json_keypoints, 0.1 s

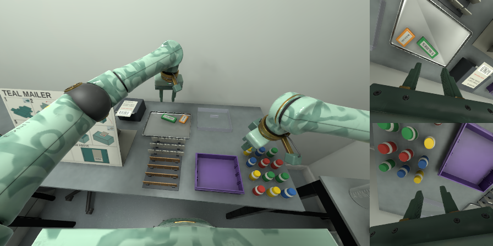R 370 -233 134, 21 0 -98, -49 87 -11, 37. L 607 83 148, 8 17 -98, -20 97 15, 43. Base. Head 0 50. Camera 136 0 532, 64 0 -77, 0 -100 0
{"right": {"points": [344.8, -233.2, 251.5, 384.3, -258.1, 137.3, 356.3, -208.3, 131.2]}, "left": {"points": [597.6, 62.4, 265.5, 600.9, 113.7, 152.5, 613.5, 52.4, 142.8]}, "base": [0.0, 0.0, 0.000], "head": [0.000, 0.871]}

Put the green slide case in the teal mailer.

{"right": {"points": [344.9, -233.5, 251.2, 384.4, -258.4, 136.9, 356.4, -208.6, 130.9]}, "left": {"points": [597.2, 60.6, 255.6, 596.7, 112.2, 142.6, 618.6, 53.4, 133.5]}, "base": [-0.1, 0.0, 0.000]}
